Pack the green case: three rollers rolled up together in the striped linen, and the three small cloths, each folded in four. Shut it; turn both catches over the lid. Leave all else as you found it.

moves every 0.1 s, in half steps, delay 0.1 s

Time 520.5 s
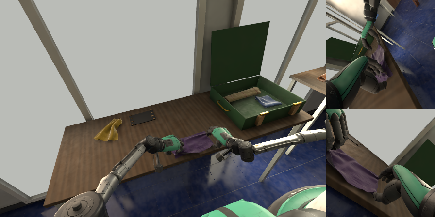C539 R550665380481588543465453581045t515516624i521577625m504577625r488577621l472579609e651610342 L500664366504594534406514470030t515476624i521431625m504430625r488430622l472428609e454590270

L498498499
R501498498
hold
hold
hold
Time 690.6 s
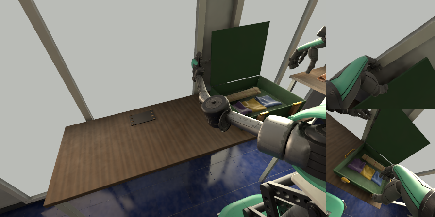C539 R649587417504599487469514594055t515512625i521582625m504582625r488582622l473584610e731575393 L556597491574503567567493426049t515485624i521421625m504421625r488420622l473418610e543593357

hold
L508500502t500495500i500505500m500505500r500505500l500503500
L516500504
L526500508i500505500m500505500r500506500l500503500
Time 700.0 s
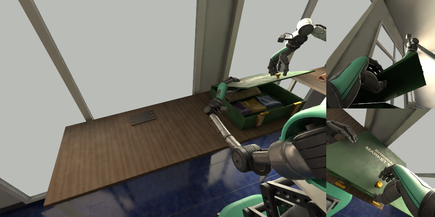C539 R642603437513591461472541587050t515514624i521580625m504580625r488580622l473582609e716578401 L595617441594494535522586455024t515473625i521433625m504434625r488433622l472432609e573637335

Lt500495498
hold
Rt500505500i500495500m500495500r500495500l500495500
hold
Rt500505500i500495500m500495500r500495500l500495500
Rt500504500i500495500m500495500r500495500l500495500
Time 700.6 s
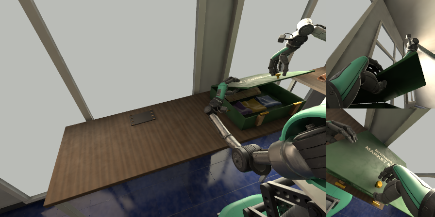C539 R642603437513591461472541587041t515519624i521575625m504575625r488575622l473577609e716577401 L595617441594494535522586455024t515473624i521433625m504434625r488433622l472432609e573637335

Rt500504500i500495500m500495500r500495500l500495500
Rt500504500i500495500m500495500r500495500l500495500
Rt500504500i500495500m500495500r500495500l500495500 Lt501494499
Rt500504500i500495500m500495500r500495500l500495500
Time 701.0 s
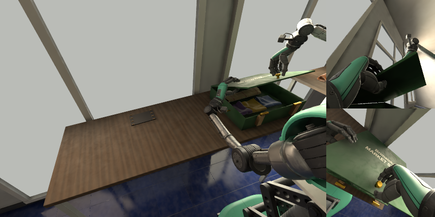C539 R642603437513591461472541587030t515523624i521568626m504568625r488569622l472570609e716577401 L595617441594494535522586455024t515473624i521433625m504434625r488433622l472432609e573637335

Rt500504500i500494500m500495500r500495500l500495500
Rt500504500i500499500m500495500r500495500l500495500
Rt500505500m500495500r500495500l500495500
Rt500505500m500501500r500495500l500495500
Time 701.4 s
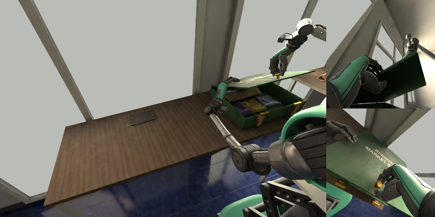C539 R642603437513591461472541587021t515528624i521566626m504563626r488562622l472564609e716577401 L595617441594494535522586454024t515473624i521433625m504434625r488433622l472432609e573637335

Rt500505500m500501500r500495500l500495500
Rt500505500r500495500l500495500 Lt500494499
Rt500505500r500495500l500495500
Rt500503499i500496499m500498499r500502500l500502500
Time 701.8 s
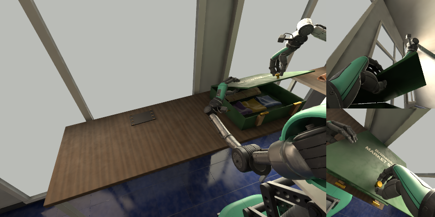C539 R642603437513591461472541587018t515533625i521567626m504565626r488556622l472557609e716577401 L595617441594494535522586455024t515473624i521433625m504434625r488433622l472432609e573637335

Rt500510496i500492498m500496498
Rt501518493i499488496m500494497
Rt502520493i499488497m500493498
Rt501516494i499490497m500495498
Rt501512496i500491498m501496499
hold
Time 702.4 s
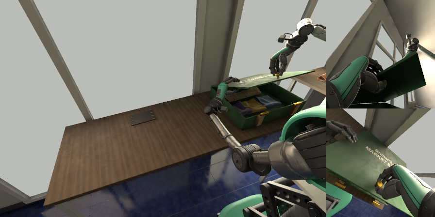C539 R642603437513591461472541587015t516535624i522565626m504564625r488559622l472561609e716577401 L595617441594494535522586455024t515473624i521433625m504434625r488433622l472432609e573637335

hold
L497498498t500500499i500495500m500495500r500495500l500494500
L492500498t500507499i500490500m500489500r500490500l500489500
L486500497t501508499
L482502495t501508500
R500498500 L483502493t500505501
